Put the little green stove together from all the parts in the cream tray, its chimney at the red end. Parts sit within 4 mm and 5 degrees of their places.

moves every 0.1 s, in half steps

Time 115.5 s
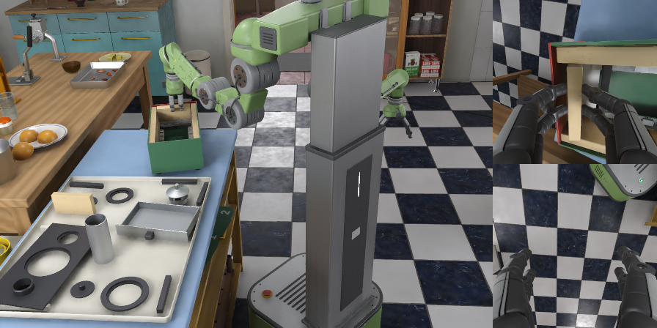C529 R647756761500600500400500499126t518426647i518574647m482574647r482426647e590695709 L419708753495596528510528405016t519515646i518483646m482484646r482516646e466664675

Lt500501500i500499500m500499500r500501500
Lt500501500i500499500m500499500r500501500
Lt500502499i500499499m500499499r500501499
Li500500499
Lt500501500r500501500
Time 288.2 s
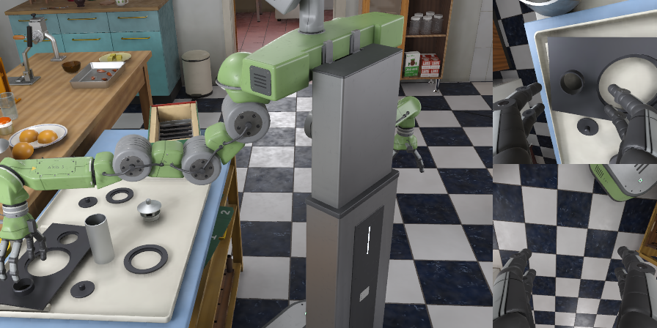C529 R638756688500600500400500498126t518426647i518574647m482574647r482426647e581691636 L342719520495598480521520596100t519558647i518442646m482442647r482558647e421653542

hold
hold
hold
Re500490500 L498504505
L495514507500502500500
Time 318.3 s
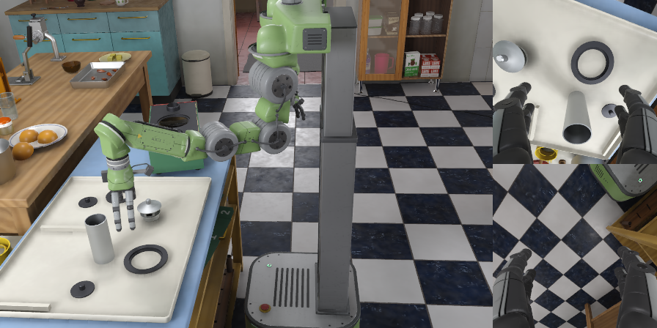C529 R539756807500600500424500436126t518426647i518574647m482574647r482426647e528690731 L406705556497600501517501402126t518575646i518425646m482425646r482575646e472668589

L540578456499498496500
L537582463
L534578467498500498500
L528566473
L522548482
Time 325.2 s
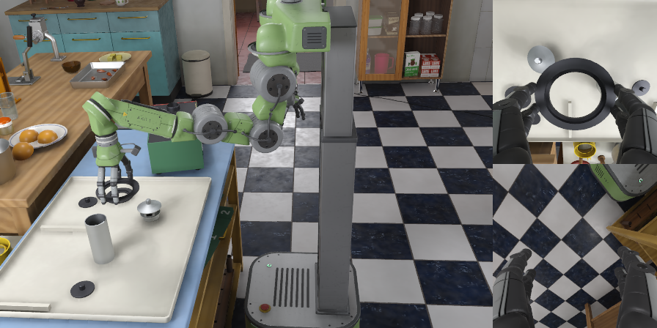C529 R539756807500600500424500436126t518426647i518574647m482574647r482426647e528690731 L394697582501600500486500401114t519566648i518435647m482436647r482566647e466658597

L462496617500528500500e472498545
L466494617500526502500e476494546
L472494619502526502500e479494549
L479494622502528502500e481494549
L485494624502528500500
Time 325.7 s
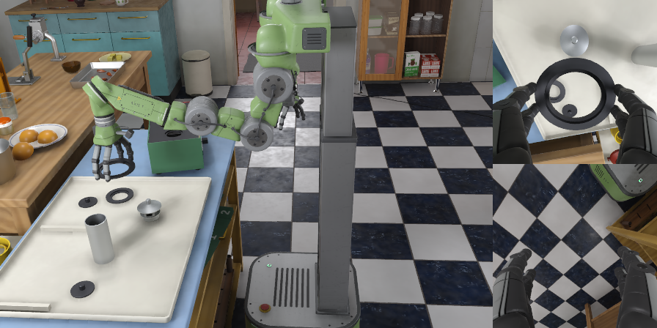C529 R539756807500600500424500436126t518426647i518574647m482574647r482426647e528691731 L387696613501600499462500407114t519566648i518435647m482436647r482566647e460656610

L491494627502526500500r501462502
L498492629502526500500
L507496628502528500500
L513494628502528500500
L517494627502528500500
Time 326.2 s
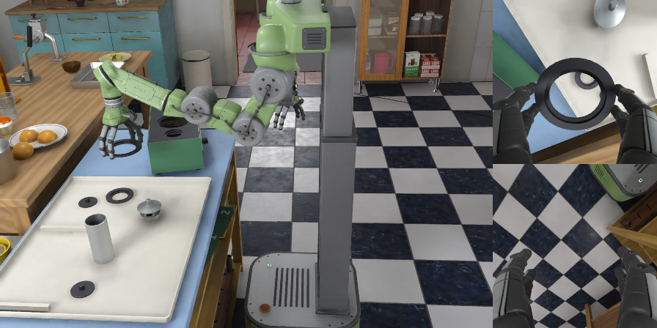C529 R539756807500600500424500436126t518426647i518574647m482574647r482426647e528691731 L387695646501600499441500419114t519566648i518435647m482436647r482566647e458654625

L525494628502528502500
L531494628502526500500
L540494626502526500500e509496563
Re500494500 L546494625502528500500e509502561
L553494624502528500500
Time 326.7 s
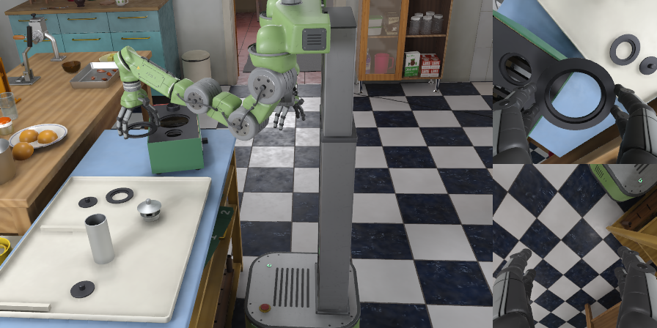C529 R539756807500600500424500436126t518426647i518574647m482574647r482426647e528691731 L396694680501600499423500436114t519566648i518435647m482436647r482566647e459653641

L557492621502528500500
L566496617500526500500
L572498612502526500500
L573504604502526500500
L570510591502522500500
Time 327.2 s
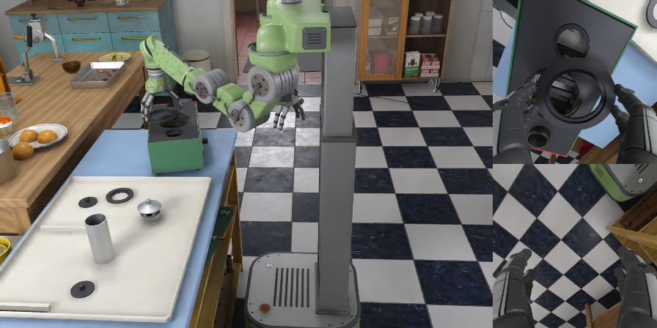C529 R539756807500600499424500436126t518426647i518574647m482574647r482426647e528690731 L413695710500600499410500456114t519566648i518435647m482436647r482566647e466651656

L555518567502516500500
L536524541502510500500
L517520516
L506510501
hold
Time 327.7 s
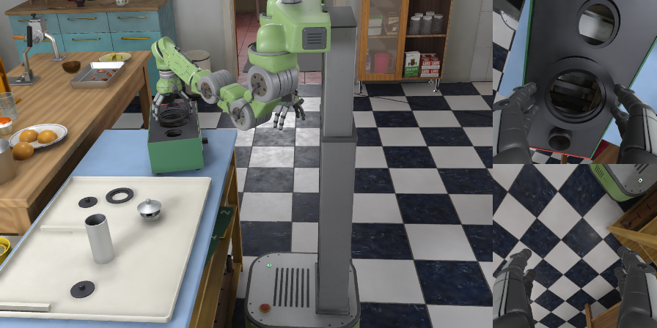C529 R539756807500600500424500436126t518426647i518574647m482574647r482426647e528690731 L419700718500600500408500462114t519566648i518435647m482436647r482566647e469654661

hold
hold
Lt499480502i501537501m501533502r501461502
L502498498500502500500
Li501537501m501533502r501461502
L501496496500500500500i501537501m501533502r501461502
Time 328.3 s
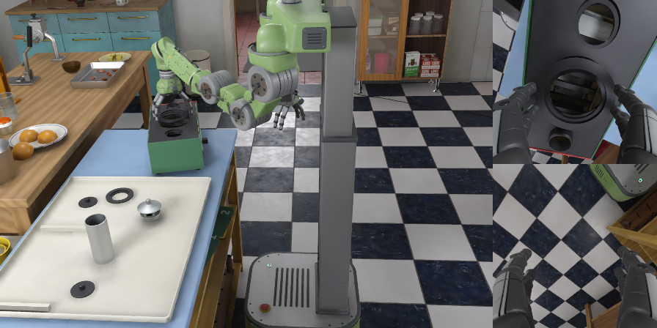C529 R539756807500600499424500436126t518426647i518574647m482574647r482426647e528690731 L419700718500600500407500462114t518566648i518435647m482436647r482566647e469654661

L501496496i501537501m501533502r501461502
Li501537501m501533502r501461502
Li501537501m501533502r501461502
Li501537501m501533502r501461502
Li501537501m501533502r501461502
Li501537501m501533502r501461502
Li501537501m501533502r501461502
Li501537501m501533502r501461502
L503496497i501537501m501533502r501461502
Li501537501m501533502r501461502
L503496497i501537501m501533502r501461502
Li501537501m501533502r501461502
Li501537501m501533502r501461502
L503498497i501538501m501533502r501461502
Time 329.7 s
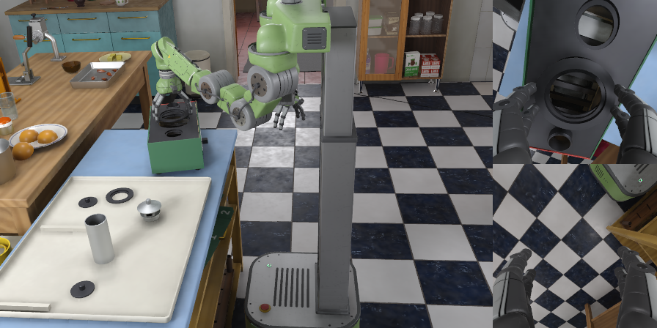C529 R539756807500600499424500436126t518426647i518574647m482574647r482426647e528690731 L419700717500600500408500462114t518566648i518435647m482436647r482566647e469654661

L503504497i501538501m501533502r501461502
L503512497i501538501m501533502r501461502
L503520497i501537501m501533502r501461502
L503520497i501537501m501533502r501461502
L502512498502500500500i501538501m501533502r501461502
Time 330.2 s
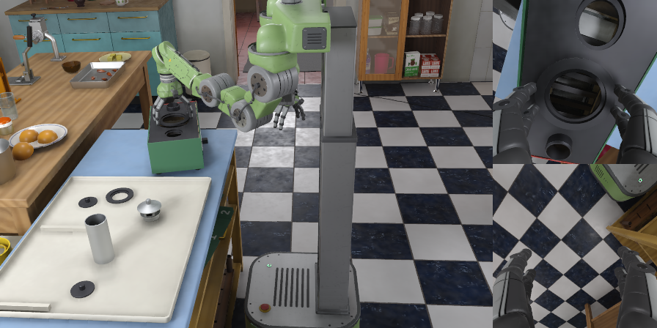C529 R539756807500600499424500436126t518426647i518574647m482574647r482426647e528690731 L419704717500600500408500462114t518566647i518435647m482436647r482566647e470656660

L502506498i501538501m501533502r501461502
Li501538501m501533502r501461502
Li501538501m501533502r501461502
Li501537501m501533502r501461502
Li501537501m501533502r501461502
Lt499485503i501528503m501525503r501470504
Lt500495501i500509502m500508502r500490502
Lt500501500i500499500m500499500r500501500
L501500496t500501500i500499500m500499500r500501500
Lt500502500i500499500m500498500r500502500
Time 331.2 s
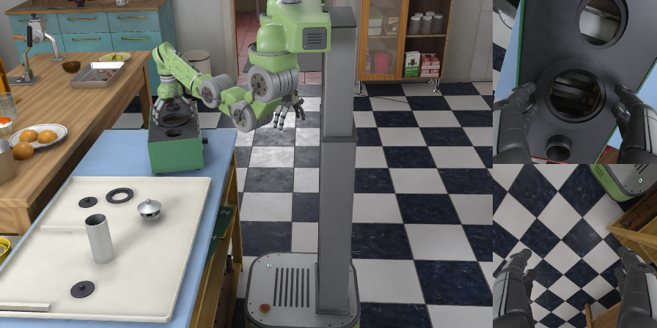C529 R539756807500600499424500436126t518426647i518574647m482574647r482426647e528690731 L419704717500600500408500462118t518568647i518433647m482434647r482568647e470657660

Lt500502500i500498500m500498500r500502500
Lt500506500i500494500m500495500r500505500
Lt500507499i500494500m500494500r500505500
L502500498t500506499r500504500
Lt500504499i500498500
L502498498m500499500
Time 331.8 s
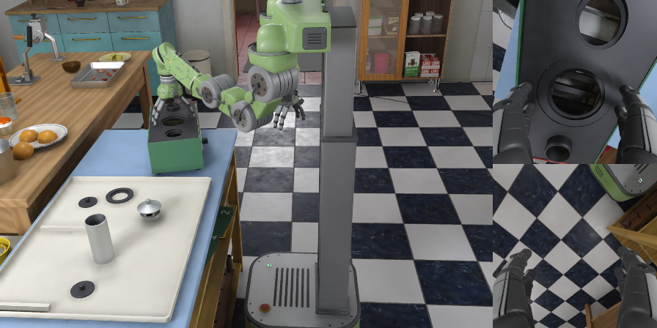C529 R539756807500600499424500436126t518426647i518574647m482574647r482426647e528690731 L419704717500600500408500462126t518577646i518426646m482427647r482575646e470657660

L502494498t501500500
L500492498t500498500
Lt500497500
L503496497t500498500r500499500
hold
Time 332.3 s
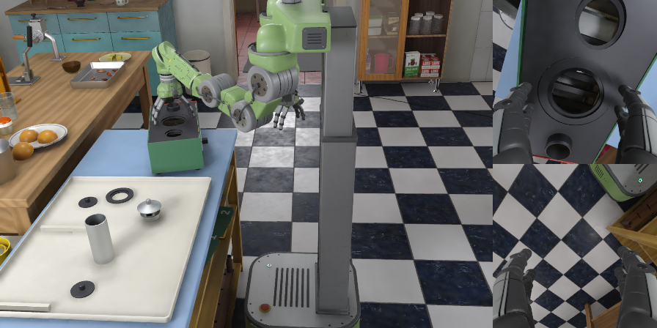C529 R539756807500600499424500436126t518426647i518574647m482574647r482426647e528690731 L419704717500600500408500462126t518574646i518426646m482426647r482574646e470656660

hold
L502484498t500496500i500503500m500503500r500497500
L500468498t500491500i500508500m500508500r500492500
L495444493500498500500t500488500i500512500m500512500r500488500
L489430483500494500500t500489500i500512500m500511500r500488500
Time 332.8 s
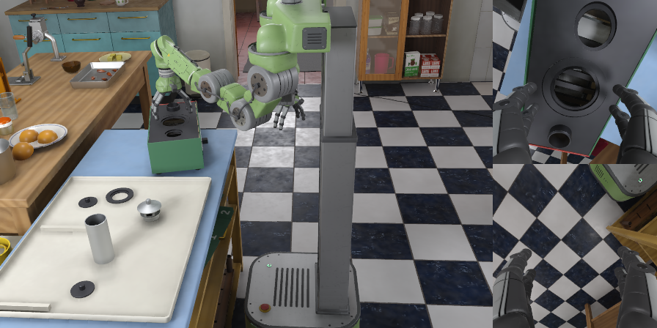C529 R539756807500600499424500436126t518426647i518574647m482574647r482426647e528690731 L419696716500600500408500461112t519564646i518436647m482436647r482564647e469652660

L469440463500484500500t500499501i500503501m500502501r500497501
L448464439500474500500t500494502i500513502m500512502r500488502e473478474
L431484415500464500500t500502500i500503500m500503500r500498500e465494464
L423492401500458500500t500499499i500502499m500501499
L426498391500456500500t500499498m500498498
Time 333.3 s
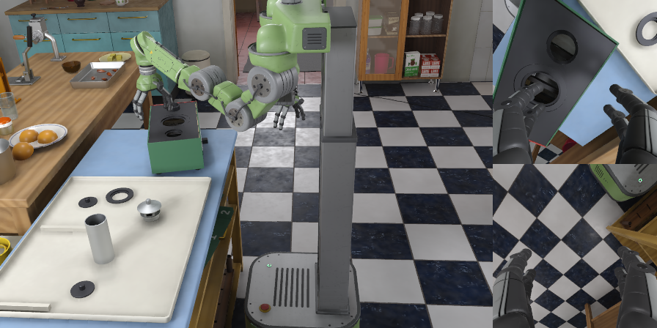C529 R539756807500600500424500436126t518426647i518574647m482574647r482426647e528690731 L403689698500600501423501437102t519561647i518443647m482442648r482557647e462647653

Re500498502 L431500386500456500500t500493500i500509500m500508500r500491500e466510450
L437500386500456502500t500498500i500499499m500500499r500501499e468512450
L440500382498456502500e471506446
L447498380498456500500e473500445
L452498375500456500500i500497500e476500443
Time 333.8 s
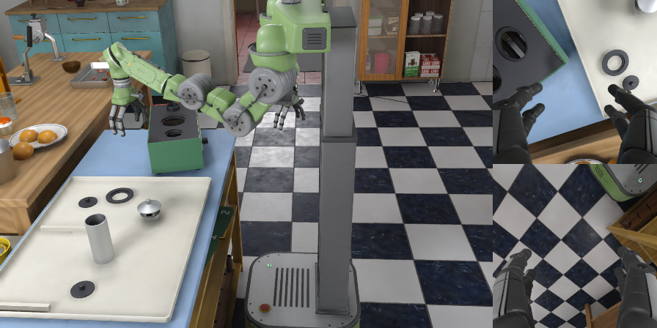C529 R539756807500600499424500436126t518426647i518574647m482574647r482426647e528690731 L387689668501600500453501412100t519558647i518442646m482442646r482558646e455648639

L460498374500456502500m500499500r500501500
L466500376500456502500
L474504384498460500500
L480514397498466500500
L487542428500476500500
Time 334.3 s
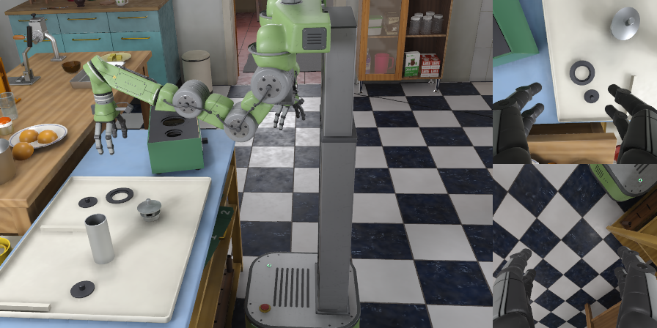C529 R539756807500600500424500436126t518426647i518574647m482574647r482426647e528689731 L379691639500600500486500401101t519558647i518441647m482442646r482559646e452648624

L495572456500486500500
L500592480498492502500
L500598490
L501604494500498500500
L501600494
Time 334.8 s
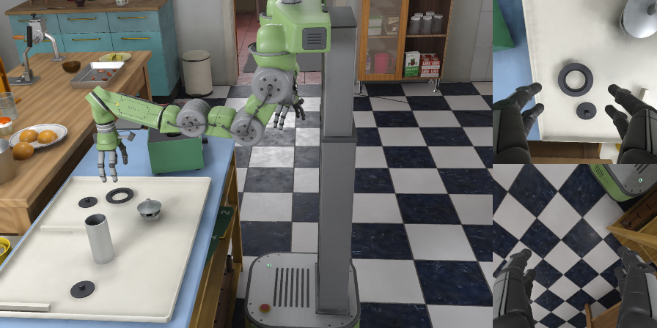C529 R539756807500600499424500436126t518426647i518574647m482574647r482426647e528689731 L378716635501600500492500400101t519558647i518441647m482441646r482559646e453663621

L501584494
L501562494
L501534496
L503516497500498502500
hold
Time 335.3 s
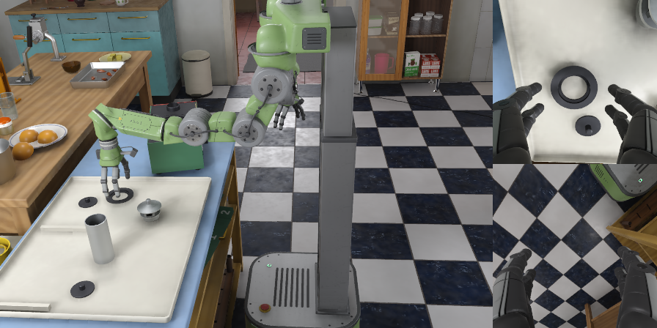C529 R539756807500600499424500436126t518426647i518574647m482574647r482426647e528689731 L378728634500600500493500400101t519558647i518441647m482442646r482559646e454670621

hold
hold
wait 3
L500508500
L500518500
L502530500
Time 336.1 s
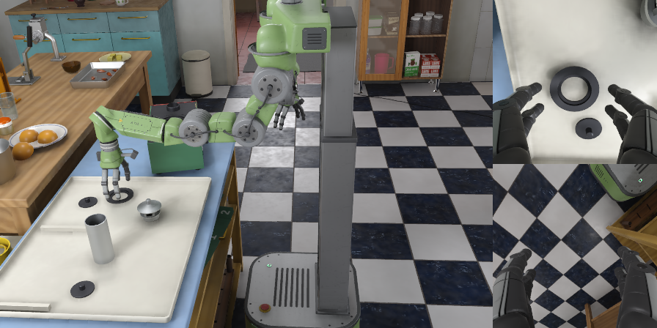C529 R539756807500600499424500436126t518426647i518574647m482574647r482426647e528689731 L378730634500600500493500400101t519558647i518441647m482441646r482559646e454671621

L500536500502502502500
L500536500
L500528498
L502518498
L503508497
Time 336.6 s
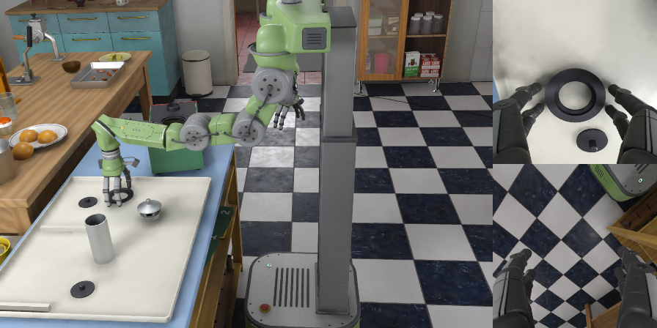C529 R539756807500600499424500436126t518426647i518574647m482574647r482426647e528689731 L378737635499600500492500400101t519558647i518441647m482441646r482559646e454675621

L502504498
hold
hold
Lt500494500i500506500m500506500r500494500
Lt500488500i500511500m500512500r500488500
Lt500488500i500513500m500512500r500487500
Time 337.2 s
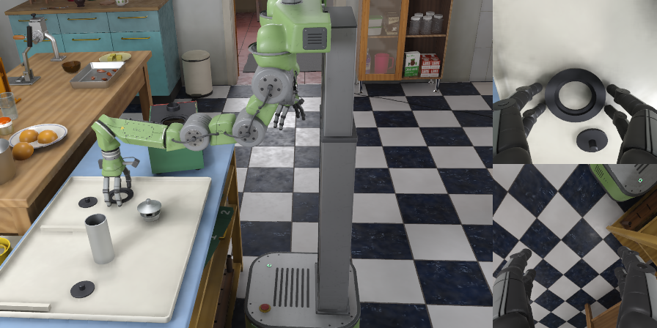C529 R539756807500600499424500436126t518426647i518574647m482574647r482426647e528690731 L378737635499600500492500400094t519554647i518444646m482446646r482555646e454675621

Li500506500m500506500r500494500
Lt500506500i500502500m500501500
Lt500497500i500513500m500513500r500487500
Lt500488500i500526499m500526498r500474498
Lt500479499i500535496m500535495r500465495
Lr500465495
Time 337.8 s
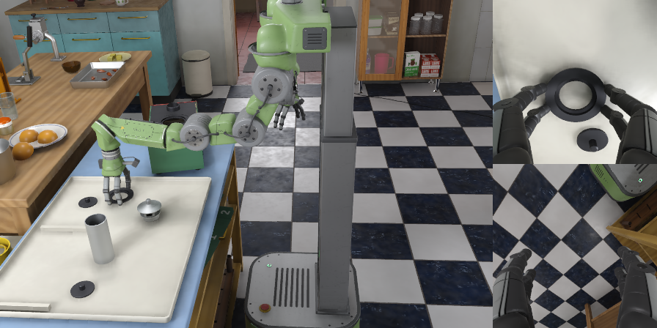C529 R539756807500600499424500436126t518426647i518574647m482574647r482426647e528690731 L378737635499600501492501400083t519551647i518451646m482453646r482550646e454675621

Lm500532495r500465495
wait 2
L503492497i500531496m500531495r500466495
L503476497m500530496r500467496
L502444498t499484500i500527498m500527497r500470497
L502418498
L503392503
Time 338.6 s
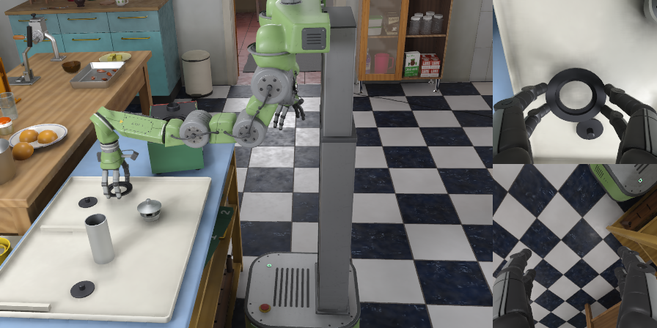C529 R539756807500600500424500436126t518426647i518574647m482574647r482426647e528689731 L378728635499600500492500400083t519551647i518452647m482453646r482550646e455671621

L502380509500504498500i500528497r500468497
L505378526500510498500
L509386545500516498500t500482499i500529496m500529496r500467496
L515406573500524500500
L521428593500532500500
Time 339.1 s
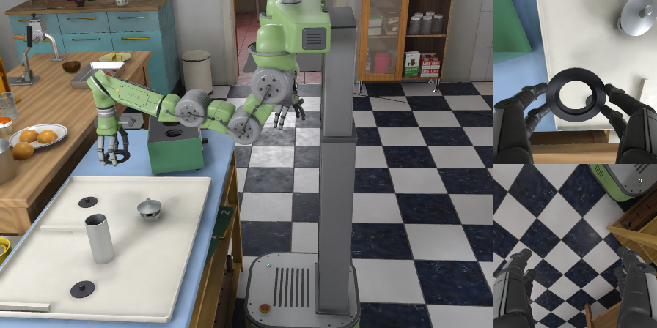C529 R539756807500600500424500436126t518426647i518574647m482574647r482426647e528689731 L380700644499600500481500402083t519551647i518452647m482453646r482550646e453655625

L530458607500538498500
L535476612500540498500e508486557
L543492614500542500500e512500556
Re500502500 L547496611500542500500e514504556
L554496610500542500500
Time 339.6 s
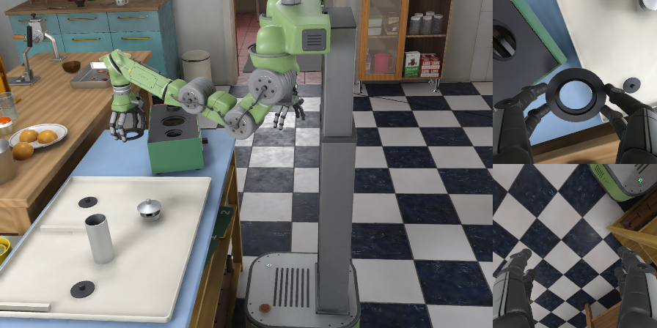C529 R539756807500600500424500436126t518426647i518574647m482574647r482426647e528690731 L389695673500600500448500415083t519551647i518452647m482453646r482550646e456651639

L556496607500540500500
L563498604502540500500
L566498600502540498500
L571502597500542498500
L574502594500540500500
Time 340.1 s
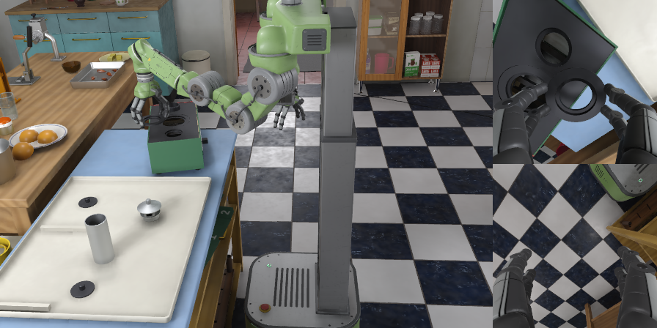C529 R539756807500600500424500436126t518426647i518574647m482574647r482426647e528690731 L404695700500600499421500439083t519551647i518452647m482453646r482550646e462651653

L572504583500536500500
L567508570502532500500
L551516548502524500500
L533520528500514500500
L516514512500506498500
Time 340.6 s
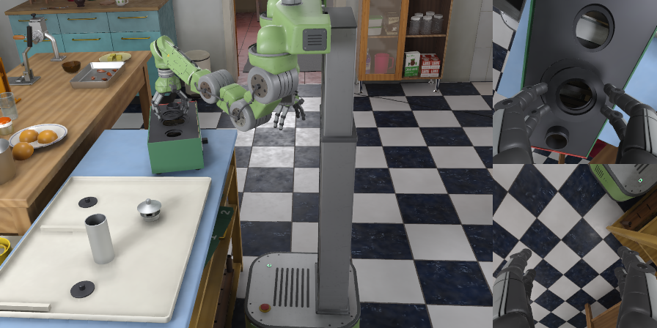C529 R539756807500600499424500436126t518426647i518574647m482574647r482426647e528690731 L419699717500600499408499461083t519551647i518452647m482453646r482550646e469653661

L505506503
hold
hold
hold
hold
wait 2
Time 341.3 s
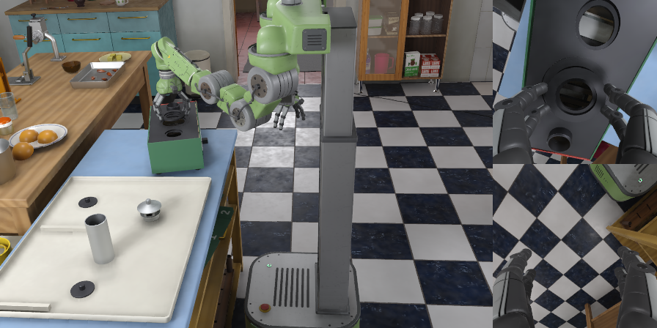C529 R539756807500600499424500436126t518426647i518574647m482574647r482426647e528690731 L419700717501600499408500461083t519551647i518452647m482453646r482550646e469654661

Re500488502 L502504498502502502500t499483499i501529496m501529496r501467496
L502510500503502503500i501529496m501529496r501467496
L502518498i501529496m501529496r501467496
L501522496i501529496m501529496r501467496
L500514498i501529496m501529496r501467496
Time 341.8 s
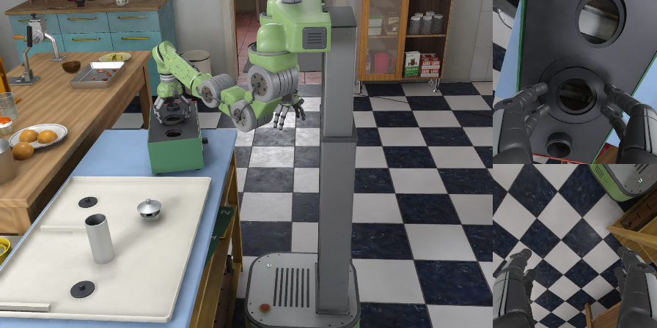C529 R539756807500600499423500436126t518426647i518574647m482574647r482426647e528688731 L419704718500600501407500462083t519551647i518452647m482453646r482550646e470657660

L500508498i501529496m501529496r501467496
Li501529497m501529497r501467496
Li501528497m501528496r501468496
Li501528496m501528496r501468496
Li502528497m502528496r502468496
Lt499487500i501521498m501521498r501476498
Lt500496500i500507500m500507500r500492500
Lt500501500i500499500m500499500r500501500
Lt500501500i500499500m500499500r500501500
Lt500501500i500498500m500498500r500501500
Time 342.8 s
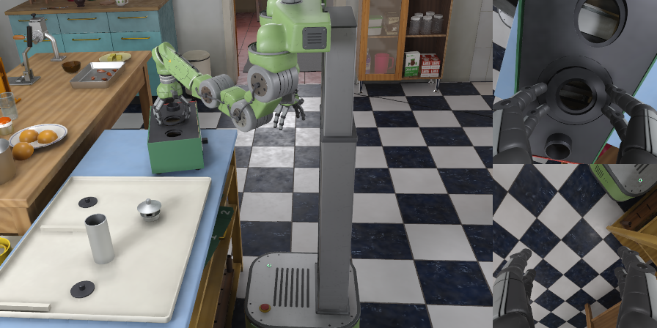C529 R539756807500600500424500436126t518426647i518574647m482574647r482426647e528688731 L419704718500600501407500462087t519553647i518450646m482452646r482552646e469657660

Lt500502500i500498500m500498500r500501500
Lt500505499i500494500m500492500r500505500
Lt500504500i500492500m500490500r500504500
Li500492500m500490500
Lt499500500i500494500m500493500
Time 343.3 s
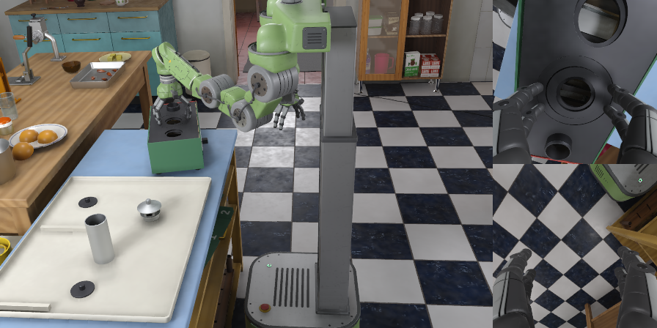C529 R539756807500600499424500436126t518426647i518574647m482574647r482426647e528688731 L419704718500600501407500462098t519557647i518443646m482442647r482556646e469657660

hold
Lm500501500
Lm500503500
L505498497i500499501m500504500
L505494497
L502494498
Li500503500
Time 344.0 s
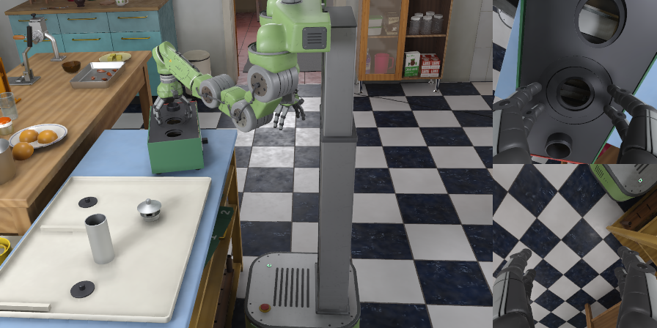C529 R539756807500600499424500436126t518426647i518574647m482574647r482426647e528688731 L419704718500600501407500462100t518557646i518441647m482444647r482556646e470657660

hold
hold
L503484497t500495500i500503499m500506500r500493500
L503466497t500489500i500508500m500511500r500488500
L500438498t500489500i500512500m500512500r500487500
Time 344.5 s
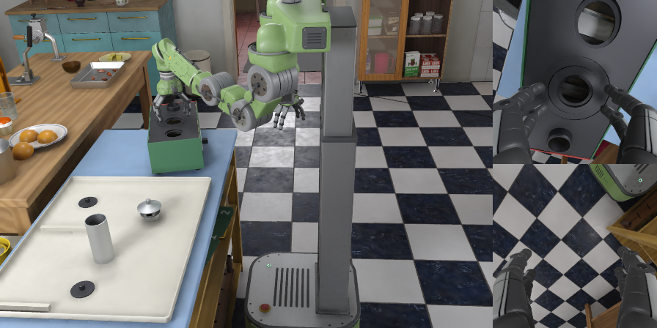C529 R539756807500600499424500436126t518426647i518574647m482574647r482426647e528688731 L419699718499600501407500462086t518550646i518448647m482451647r482548646e470655660

L497414495t500492500i500512500m500512500r500487500
L485396486502494500500t500495500i500512500m500512500r500487500
L470396477503488503500t500496500i500512500m500512500r500488500
Re500498502 L447424460505480505500t500495500i500512500m500512500r500488500e472458486
L428462443507474508500t500493500i500512500m500512500r500488500
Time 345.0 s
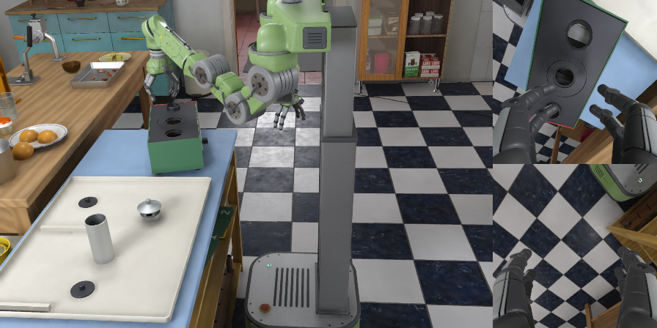C529 R539756807500600499424500436126t518426647i518574647m482574647r482426647e528688731 L413678714497600503411499455062t518542646i518464647m482466647r482532646e466640659

L417504431508470508500t500489500i500512500m500511500r500494500
L414532426508468510500t500488500i500505500m500505500r500496500
L417550422508468510500t500488500i500505500m500504500r500497500
L421552419508468510500t500499500i500504499m500504499r500496500
L425552414508468512500t500494498i500515496m500515496r500486496
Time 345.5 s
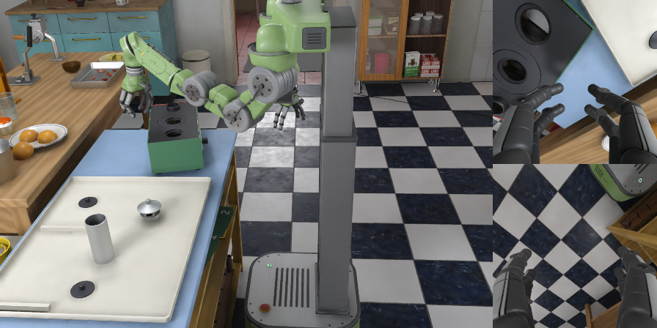C529 R539756807500600499424500436126t518426647i518574647m482574647r482426647e528688731 L389687693487599508429497430036t518528646i518476646m482477646r482523646e458650649

L426552410508466512500t500496500i500502500m500501500r500499500
L428552406508468512500t500492498i500507498m500507498r500493498
L433554405508468512500t500501501i500495502m500493502r500506502
L436554402507468514500t500500501
L439554396507468514500
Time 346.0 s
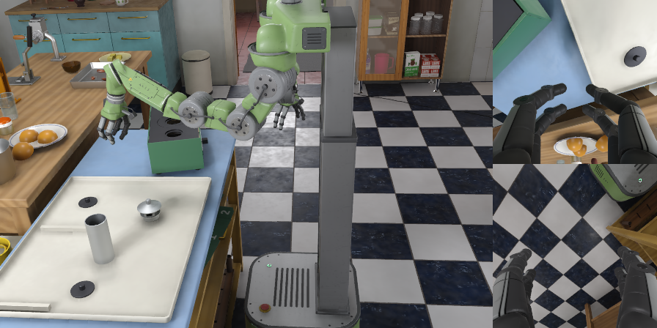C529 R539756807500600499424500436126t518426647i518574647m482574647r482426647e528688731 L370701669475596509452496412029t518524646i518479646m482478646r482521646e454662636

L444552393508468512500
L448552392508468512500m500499500
L452552391505468513500i500499500
L456554392505468513500
L463552398506472511500
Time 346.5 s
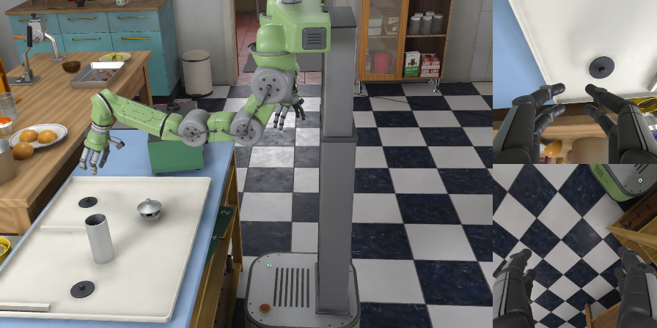C529 R539756807500600499424500436126t518426647i518574647m482574647r482426647e528688731 L356715641463593506479498402030t518523647i518477647m482477646r482523646e453672623

L471550408504476511500
L479542428502480509500
L488534452503486507500
L493520474
L499510487
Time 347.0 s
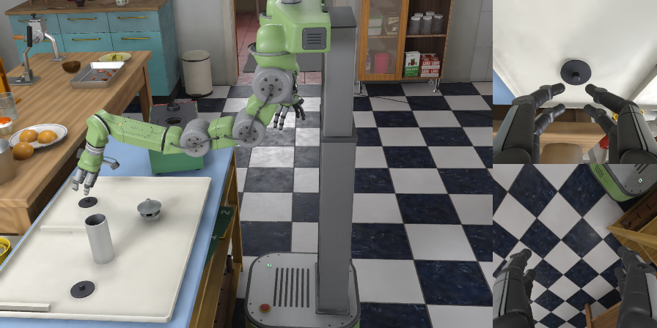C529 R539756807500600500424500436126t518426647i518574647m482574647r482426647e528688731 L352724628458591504491500400030t518523647i518477647m482477646r482523646e454678617

L501502494500498502500
L502500498
hold
hold
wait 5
L500506498
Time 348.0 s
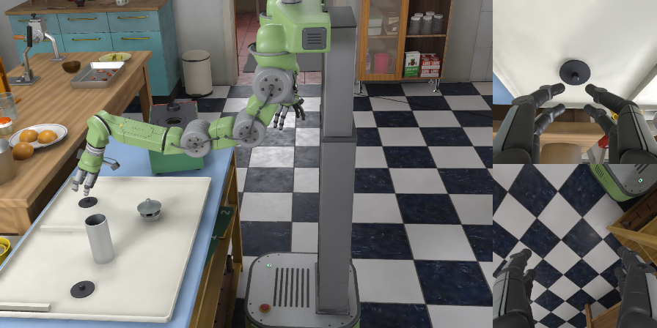C529 R539756807500600499424500436126t518426647i518574647m482574647r482426647e528688731 L352724627457590503492500400030t518523647i518477647m482477646r482523646e455678617

L496516499
L492528500500500498500
L490534500
L490534500
L492526498
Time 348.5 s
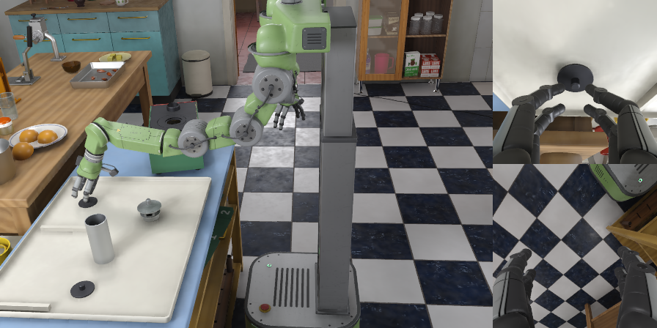C529 R539756807500600499424500436126t518426647i518574647m482574647r482426647e528688731 L349731628458591503492500400030t518523647i518477647m482477646r482523646e452678617

L496514499
L498506498
hold
hold
hold
Lt500494500i500505500m500505500r500495500
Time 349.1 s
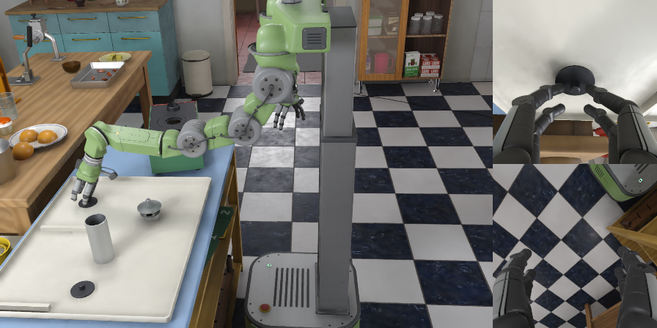C529 R539756807500600499424500436126t518426647i518574647m482574647r482426647e528688731 L349734628458591503492500400030t518523647i518477647m482477646r482523646e452678617

Lt500489500i500511500m500511500r500489500
Lt500489500i500511500m500511500r500489500
Lt500496499i500506499m500505499r500495499
Lt500493497i500511496m500510496r500490496
Lt500488494i500518491m500515492r500485492
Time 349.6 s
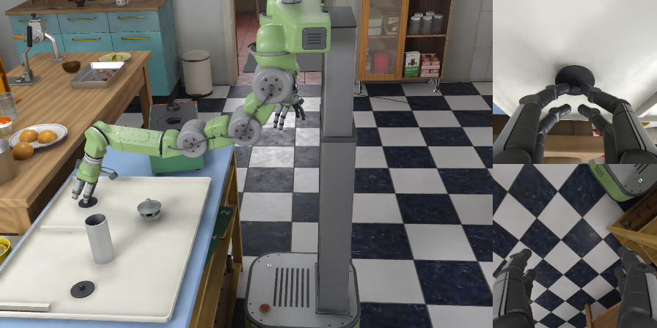C529 R539756807500600500424500436126t518426647i518574647m482574647r482426647e528688731 L349734628458591503492500400012t518514646i518486647m482488645r482512645e452678617

Lt500487494i500518492m500516493r500484493
Lt500486494i500519492m500512495r500488495
Lm500510496r500490496
hold
hold
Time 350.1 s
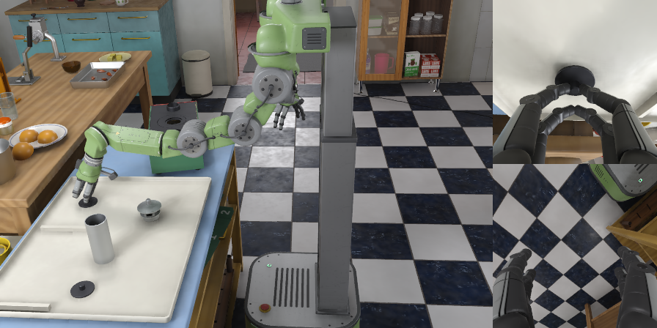C529 R539756807500600500424500436126t518426647i518574647m482574647r482426647e528688731 L349734628458591503492500400010t518512646i518486646m482494643r482506643e452679617

L502486500
L503470505500502500500
L509448524500506500500
L516432547500512500500
L525426573500520500500
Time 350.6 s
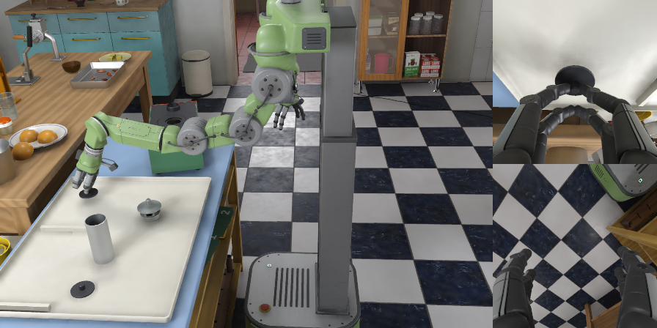C529 R539756807500600500424500436126t518426647i518574647m482574647r482426647e528688731 L350725633458591505488500401010t518512646i518486646m482494643r482506643e452677619

L535430592500526500500
L543434604500530500500
L548440607500530498500
L551442605502530498500
L555444602502532498500
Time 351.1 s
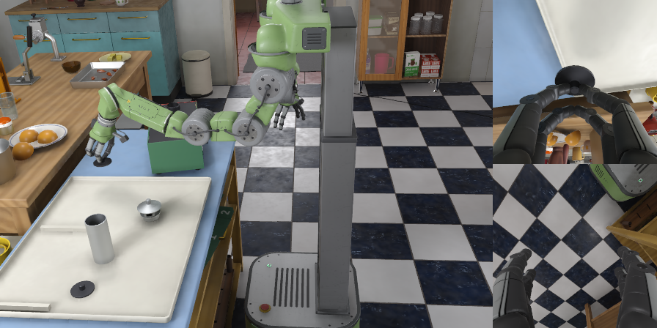C529 R539756807500600499424500436126t518426647i518574647m482574647r482426647e528688731 L359710656460591513467499406010t518512646i518486646m482494643r482506643e456673628

L560444599500532498500
L562442598500532500500
L565444594500532500500
L568444591502532498500
L571442587502530498500
